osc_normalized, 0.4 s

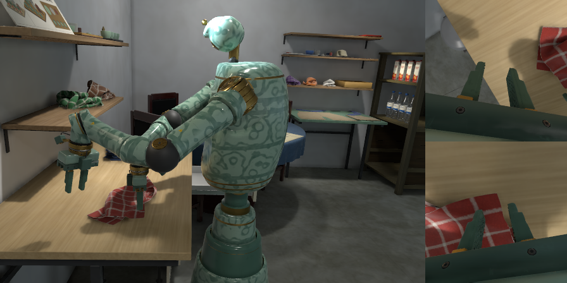R 370 158 856, 0 1 -100, -18 98 1, 36. L 544 298 975, 18 -1 -98, -62 -78 -11, 34. Base. Camera 153 1247 1397, -3 -97 -26, -100 2 5

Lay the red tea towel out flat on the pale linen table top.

[0.000, -0.019, -0.190, 0.000, 0.000, 0.000, 0.35, 0.000, 0.000, 0.000, 0.000, 0.000, 0.000, 0.38, 0.000, 0.000, 0.000]
